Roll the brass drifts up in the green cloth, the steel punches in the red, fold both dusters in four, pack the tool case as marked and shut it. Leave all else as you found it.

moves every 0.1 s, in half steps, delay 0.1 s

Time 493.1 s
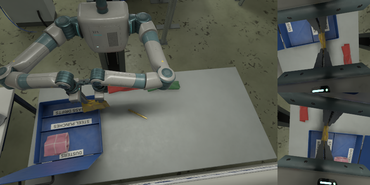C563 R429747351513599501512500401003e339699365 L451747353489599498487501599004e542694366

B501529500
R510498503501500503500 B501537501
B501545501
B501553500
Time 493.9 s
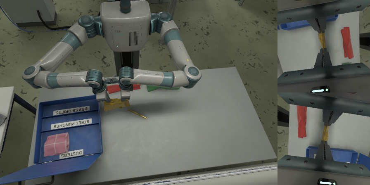C563 R469747355513599502513500401003e380699368 L491747357489599498487501599004e582694370

B502573501
B502574501
B502573500
B502571500
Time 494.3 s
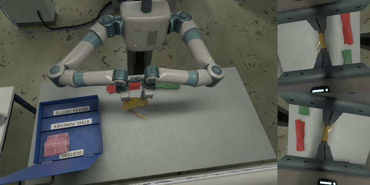C563 R500747357513599502513500401003e410699370 L522747360489599498487501599004e612694373

B501567501
B501563501
B501557501
B502550500
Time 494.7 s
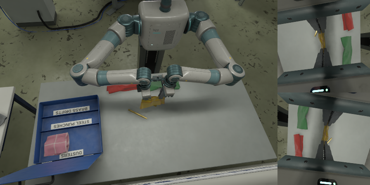C563 R527747360512599502513500401003e437699373 L549747362488599498487501599004e639694375

B501543500
B501535500
B500526501
B501516501
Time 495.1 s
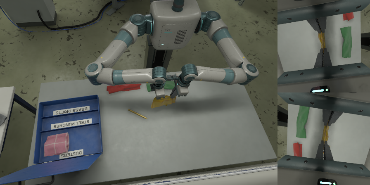C563 R542747361512599502513500401003e452699374 L564747364488599498486501599004e654694377

hold
hold
hold
hold
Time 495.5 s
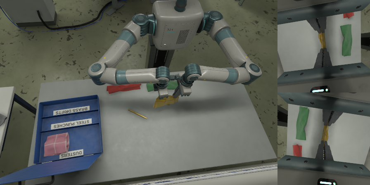C563 R543747361513599502513500401003e454699374 L565747363489599498486501599004e656694377

hold
hold
hold
hold
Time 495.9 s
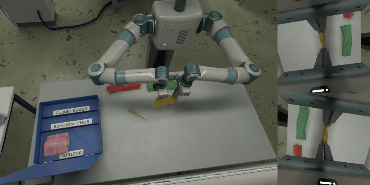C563 R544747361513599502513500401003e454699374 L566747364489599498486501599004e656694377

hold
hold
hold
R503504515502500501500 L503504515502500501500
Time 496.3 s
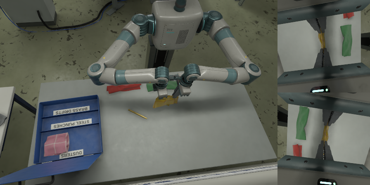C563 R543747361513599502513500401003e454699374 L565747364489599498486501599004e656694377

R500512530504500500500 L502512529504500500500
R498522549506500501500 L499522547506500501500
R496530564509502500500 L496530564509502500500
R496534573511502501500 L496536573511502501500
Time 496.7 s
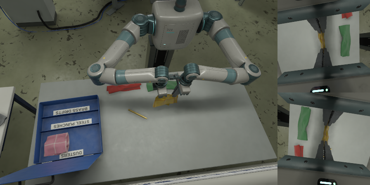C563 R543749366513599504513502401003e453700374 L565749369488599500486498599004e656696377

R496538578513502501500 L496538578512502500500
R496538580513500501500 L497538579513502501500
R497538579513500501500 L497538579513502501500
R498538574513500501500 L498538574515502502500
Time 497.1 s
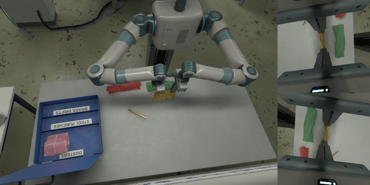C563 R542756378512599510512508401003e451705376 L564755380488599506487493599004e656701377

R496540564515500502500 L497540567516502500500
R496542553520500502500 L498542554520500502500
R497542537522500501500 L497542537522500501500
R499540518522500501500 L500540516522500501500
